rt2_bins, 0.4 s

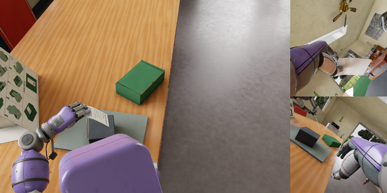R 473 24 878, 50 5 -87, 86 9 50, 50, tips 14 14 125, 21 79 126, 4 80 125, -13 80 122. L 689 278 948, 78 -48 -40, -12 51 -85, 0, tips 16 -41 123, 21 -53 125, 5 -51 125, -12 -48 122. Base. Camera 58 7 1737, 68 5 -73, 9 -100 2

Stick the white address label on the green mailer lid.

0 128 128 128 128 128 128 121 128 128 128 128 128 128 128 128 128 128 128 128 128 128 128 128 128 128 255 128 128 128 128 128 128 128 128 128 128 128 128 130 107 135
